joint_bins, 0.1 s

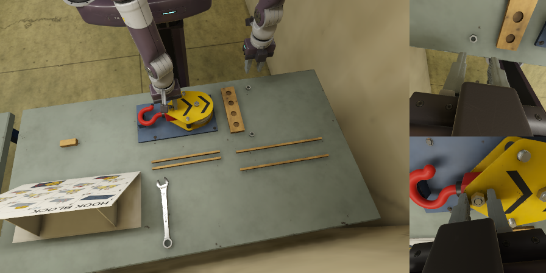R joints -35 39 42 84 -1 16 -151, 364 20 99, 0 -1 -100, -11 99 -1, 29. L joints 36 30 30 120 -25 -1 -12, 280 346 149, 1 0 -100, -2 -100 0, 35. Torso joints 885. Base. Camera 812 81 816, -39 6 -92, 16 99 0

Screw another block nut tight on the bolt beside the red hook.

128 128 128 128 128 128 128 78 128 128 128 128 128 128 128 95 128 128 128 128
